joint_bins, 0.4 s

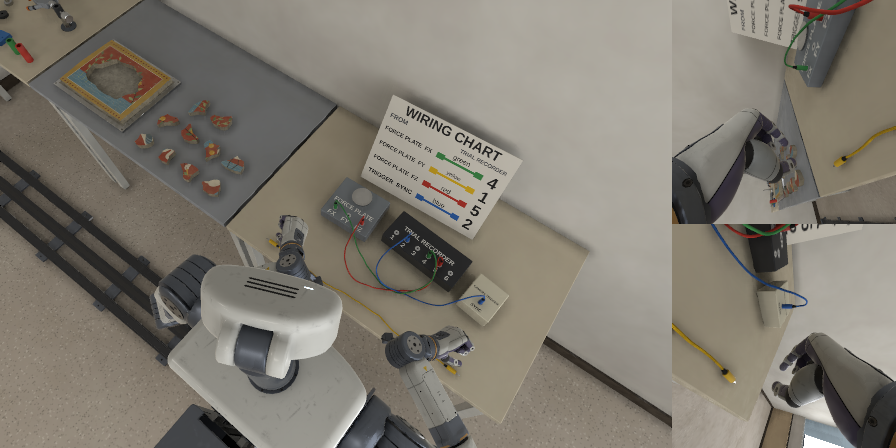R joints 12 42 -58 126 -26 -106 35, 396 -280 883, 5 -73 -68, 100 4 3, 10, tips 15 29 124, 15 64 125, 7 44 74, -10 40 66, -22 39 59. L joints -12 26 -28 130 -45 -94 20, 378 314 902, 2 72 -69, -99 -10 -13, 11, tips 15 -29 124, 15 -65 125, 6 -44 74, -10 -40 66, -22 -39 60. Torso joints 771. Base. Camera 12 -135 2087, 36 26 -90, 61 -79 2

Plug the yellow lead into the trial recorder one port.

111 114 121 98 93 135 133 26 128 128 128 128 128 128 128 128 128 128 128 128 128 128 128 116 139 123 94 117 150 144 28 128 128 128 128 128 128 128 128 128 128 128 128 128 128 128 128 128 128 128
